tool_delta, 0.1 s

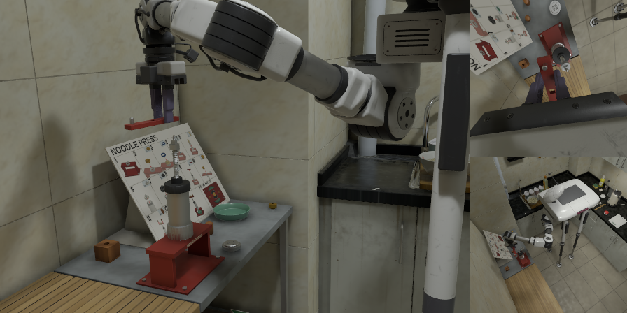R -165 140 1011, -1 100 0, 80 1 -60, 21. Base. Camera 501, -1 23 97, 100 4 0

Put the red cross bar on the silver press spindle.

R516515494500501476490
